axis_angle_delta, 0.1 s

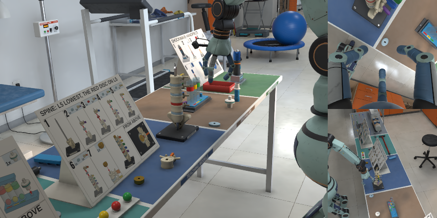R 405 -152 219, 18 -3 -98, 6 -100 4, 71, tips 0 -43 147, 38 22 147, -38 21 147. Base. Camera -124 1202 590, 46 -83 -32, -88 -47 -5

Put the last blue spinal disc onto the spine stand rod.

position: -0.6 -1.8 -6.0; rotation: 0.14 0.99 -0.10 10.0; gripper: 7.1; thumb: 0.0 0.0 0.0; index: 0.0 0.0 0.0; middle: 0.0 0.0 0.0
